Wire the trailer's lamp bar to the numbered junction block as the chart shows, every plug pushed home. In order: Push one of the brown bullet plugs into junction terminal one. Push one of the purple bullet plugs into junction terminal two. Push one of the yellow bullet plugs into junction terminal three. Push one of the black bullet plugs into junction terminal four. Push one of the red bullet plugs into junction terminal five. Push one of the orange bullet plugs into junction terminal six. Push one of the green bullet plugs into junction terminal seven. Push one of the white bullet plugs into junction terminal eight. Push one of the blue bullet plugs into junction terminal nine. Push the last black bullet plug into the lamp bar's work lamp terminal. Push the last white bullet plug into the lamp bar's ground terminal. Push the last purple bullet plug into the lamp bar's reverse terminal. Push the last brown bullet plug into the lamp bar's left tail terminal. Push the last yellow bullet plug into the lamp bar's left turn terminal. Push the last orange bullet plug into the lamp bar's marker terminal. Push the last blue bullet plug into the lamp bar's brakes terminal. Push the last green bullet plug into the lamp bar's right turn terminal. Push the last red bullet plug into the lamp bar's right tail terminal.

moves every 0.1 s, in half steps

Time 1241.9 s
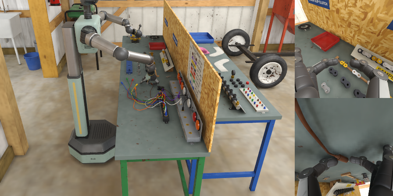C529 R510759781505588548405490529026t500477628i523599633m500521631r477594636e452663707 L497705954570547554562500421025t500523629i523398629m500480631r477397629e385650963

Rt500504501m500498499r500511492
R495504495t500506502i500503497m500495500
R493502496t500505501m500495500
R489504498i500499500m500495500
R489504498t500502501m500495500
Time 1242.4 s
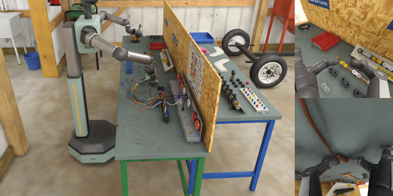C529 R510759781506588547405491529017t500482628i523600631m500516631r477602629e451663706 L497704953570547554562500421025t500523629i523398629m500480631r477397629e385650963

Rt500498501m500499500
Rt500507496i500501499m500486492r500498501
Rt500515490i500499501m500475481r500496504
Rt500521485i500496504m500470473r500494505
R496498499t500519487i500493505m500473477r500494505
